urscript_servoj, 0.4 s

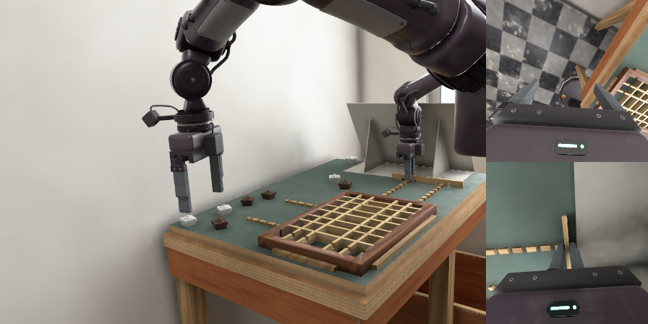R joints 92 65 -125 63 -61 15 -89, 464 -561 47, 0 0 -100, 0 -100 0, 12. L joints 136 56 -142 99 -75 21 143, 477 372 237, 0 0 -100, 31 -95 0, 110. Torso joints 765. Base. Camera -97 867 462, 67 -71 -22, -74 -67 -8
servoj([1.6096, 1.1406, -2.1735, 1.0962, -1.0610, 0.2652, -1.5481]) # right
rq_move(226) # right
servoj([2.3675, 0.9850, -2.4813, 1.7288, -1.3025, 0.3705, 2.4890]) # left
rq_move(0) # left
set_torso([0.765])
set_base([0.000, 0.000, 0.0000])

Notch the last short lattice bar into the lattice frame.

servoj([1.6191, 1.1458, -2.1726, 1.1020, -1.0703, 0.2618, -1.5507]) # right
rq_move(255) # right
set_base([0.000, 0.000, -0.0001])
